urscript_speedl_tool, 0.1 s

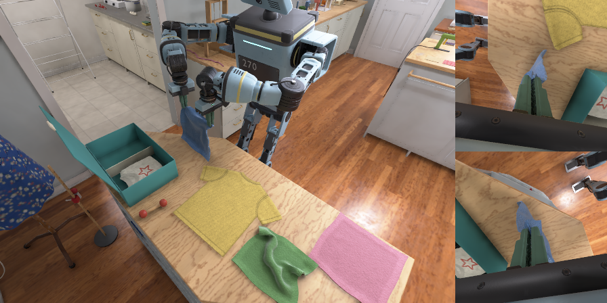R -209 610 945, 1 100 0, 86 -1 51, 4. L -74 607 800, 0 100 0, -72 0 -69, 3. Base. Camera 818, 0 70 71, 100 0 0

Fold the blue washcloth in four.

speedl(in_tool([0.024, -0.009, -0.118, 0.01, -0.02, -0.36]), a=5) # right
rq_move(247) # right
speedl(in_tool([-0.005, 0.003, -0.114, 0.00, 0.00, 0.00]), a=5) # left
rq_move(244) # left
set_base([0.000, 0.000, 0.00])
